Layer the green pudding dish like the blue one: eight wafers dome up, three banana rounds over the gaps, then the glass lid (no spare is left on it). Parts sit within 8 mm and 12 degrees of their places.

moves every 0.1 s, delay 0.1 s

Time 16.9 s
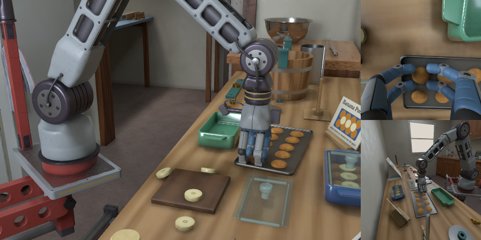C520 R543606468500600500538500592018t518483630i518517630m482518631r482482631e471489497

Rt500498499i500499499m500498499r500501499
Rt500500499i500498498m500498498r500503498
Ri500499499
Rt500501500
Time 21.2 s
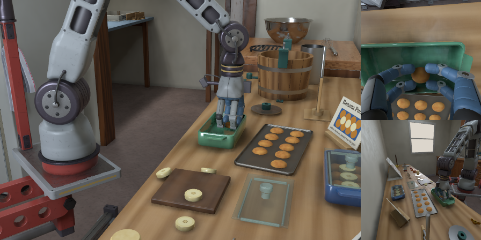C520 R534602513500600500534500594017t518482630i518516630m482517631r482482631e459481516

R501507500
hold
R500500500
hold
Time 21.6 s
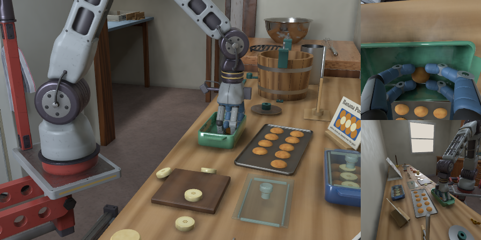C520 R534606513500600500534500594017t518482630i518516630m482517631r482482631e462482516

hold
Ri500499499
Rt500499500i500501499m500500499r500501499
Ri500503500m500502500r500499500
Rt500498500r500498500
Ri500503501
hold
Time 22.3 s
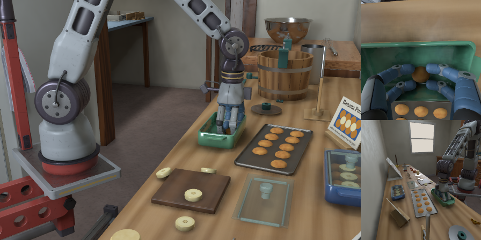C520 R534606513500600500534500594021t518481630i518518630m482518630r482482630e462482516

Rm500501500
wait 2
R499492500
R499482500
R499471500
R503468499
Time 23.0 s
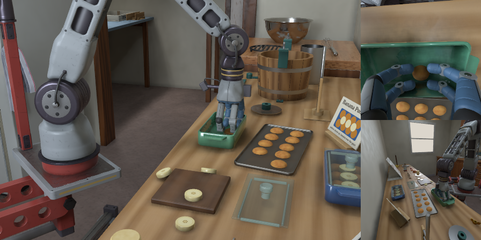C520 R534602513500600500534500594023t518480630i518519631m482519630r482481631e459481516

R519475492500503500500
R537488484500507500500
R549498480500509500500
R549501480500509500500
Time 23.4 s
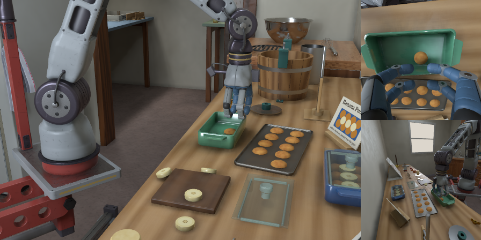C520 R541593510500600500538500593023t518480630i518519631m482519630r482481631e460482515

R541507483500507500500
R530513487500505500500
R516517492500503499500
R506518497
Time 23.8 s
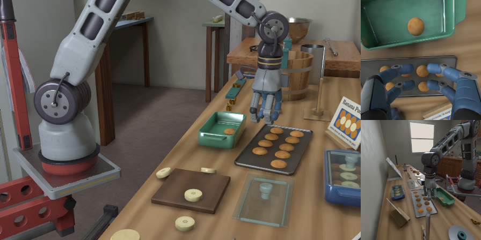C520 R557595503499600500547500588023t518480630i518520631m482519630r482481631e474489512

R500511500
R500505501
hold
hold
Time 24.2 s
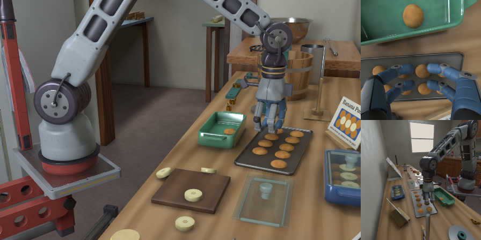C520 R559600502500600500548500588023t518480630i518520631m482519630r482481631e477491511

hold
R502507501500501500500t500498501i500502500m500502500r500498500
R504514502
R504517502500501500500
R502513500
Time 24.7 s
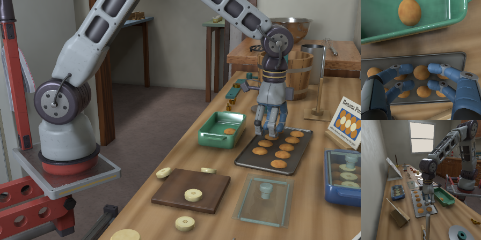C520 R560604503500600500549500587026t518479631i518521631m482521630r482479631e479492511

R500509500
hold
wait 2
Rt500503500i500498500m500498500r500502500
Rt500506500i500495500m500495500r500505500
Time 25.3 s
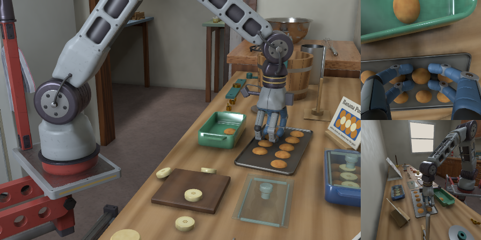C520 R560606503500600500549500587027t518479631i518521631m482521631r482479631e480493511

Ri500495500
Rt500504500i500495500m500495500r500505500
Rt500498500i500495500m500499500r500501500
Rt500498499i500499499r500501499
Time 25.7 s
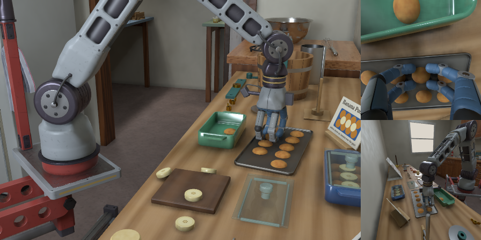C520 R560606503500600500549500587017t518484631i518517631m482518631r482483631e480493511

Rt500499498i500498498m500497498r500503498
Rt500501499
Rt500501500i500498499
hold
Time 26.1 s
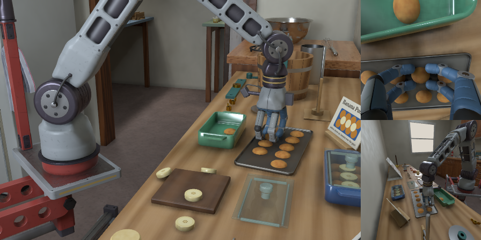C520 R560606503500600500549500587018t518482630i518516630m482517630r482483631e480493511

hold
R500494500
R500487500
R500478500
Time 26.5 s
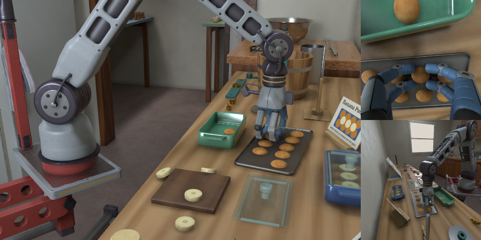C520 R560605503500600500549500587018t518482630i518516630m482517630r482483631e480493511

R498474500
R485473500500498500500
R469478500500495500500
R454487501500492500500
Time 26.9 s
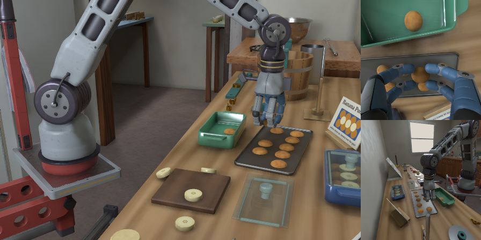C520 R556595503500600500548500588018t518482630i518516630m482517630r482483631e475489512

R448495502500491501500
R449499502500492501500
R456501501500493501500
R470504501500495500500
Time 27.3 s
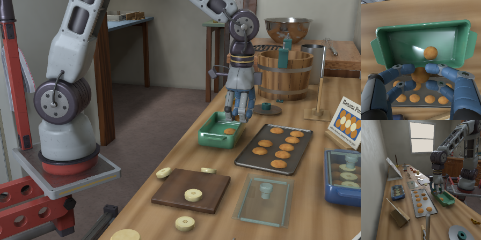C520 R537593503500600500538500593018t518482630i518516630m482517630r482483631e458481513

R482507500500497500500
R493506500
hold
hold
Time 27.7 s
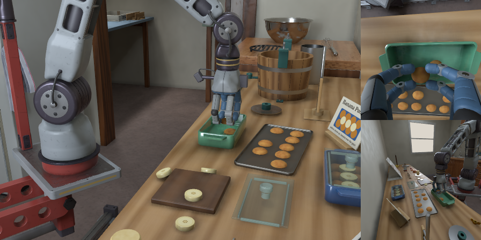C520 R530595504500600500534500594018t518482630i518516630m482517630r482483631e452479513

hold
R500500500
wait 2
R501509500
R501518500
R501522500
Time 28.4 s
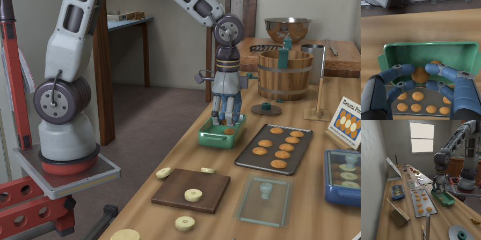C520 R530597504500600500534500594018t518482630i518516630m482517630r482483631e453479513

R501518500
R501516501
R502513503
R503507508
